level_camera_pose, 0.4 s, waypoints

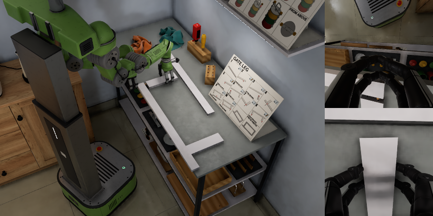R 13 1449 1622, 0 100 0, 44 0 -90, 52, tips 18 -33 146, 18 35 146, -18 35 146, -18 -33 145. L -201 1446 1536, 9 98 -19, -43 21 88, 0, tips 18 2 145, 18 -6 145, -18 -4 145, -18 4 146. Base. Camera 1463, -1 73 68, 100 1 0
R503862656500600500544500410052t500500500i500500500m500500500r500500500 L450862634509598481457521588000t500500500i500500500m500500500r500500500 B500500500

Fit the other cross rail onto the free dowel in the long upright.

R501863654501600500544500410037t500544479i500438462m500438460r500560462 L451861634509598481457521588000t500459460i500552440m500553436r500446436
